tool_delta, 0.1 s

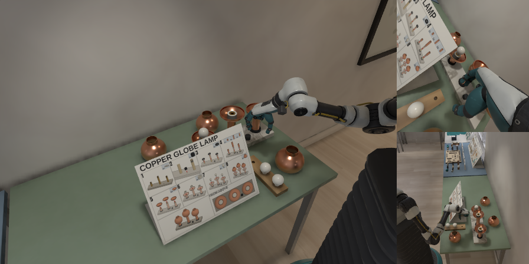R 217 662 809, 0 100 0, -89 0 45, 58, tips 15 10 124, 23 83 126, 6 83 125, -10 40 66, -21 39 59. Base. Camera 857, -3 64 77, 100 5 0

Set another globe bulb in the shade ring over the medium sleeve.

R537465543500500484501t500500500i500500500m500500500r500500500l501500500 B500500500
